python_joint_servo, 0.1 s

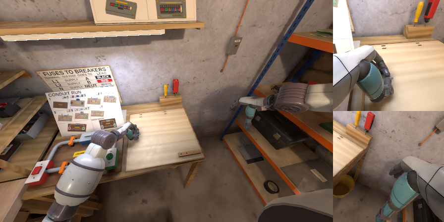R joints 15 111 -28 128 55 -31 59, 500 -477 1061, 0 0 -100, 100 1 0, 119, tips 21 -14 152, 30 130 154, 6 130 155. L joints 14 29 -16 116 35 -60 42, 590 125 870, 4 -55 -83, -100 -7 0, 0, tips 25 -44 134, 28 -66 136, 9 -55 86. Torso joints 548. Base. Head -8 45. Camera 137 -11 1530, 70 -10 -71, -14 -99 0
right.servo_j([0.259, 1.929, -0.492, 2.232, 0.961, -0.537, 1.022])
right.gripper.move(0.119)
right.move_thumb(0.021, -0.014, 0.152)
right.move_index(0.030, 0.130, 0.154)
right.move_middle(0.006, 0.130, 0.155)
left.servo_j([0.243, 0.503, -0.275, 2.031, 0.607, -1.040, 0.728])
left.gripper.move(0.000)
left.move_thumb(0.025, -0.044, 0.134)
left.move_index(0.028, -0.066, 0.136)
left.move_middle(0.009, -0.055, 0.086)
torso.move(0.548)
base.move(0.000, 0.000, 0.000)
head.move(-0.136, 0.784)

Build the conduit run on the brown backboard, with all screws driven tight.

right.servo_j([0.260, 1.930, -0.493, 2.233, 0.960, -0.537, 1.023])
left.servo_j([0.248, 0.506, -0.271, 2.047, 0.609, -1.057, 0.738])
left.move_thumb(0.025, -0.047, 0.132)
left.move_index(0.028, -0.063, 0.134)
left.move_middle(0.009, -0.055, 0.082)
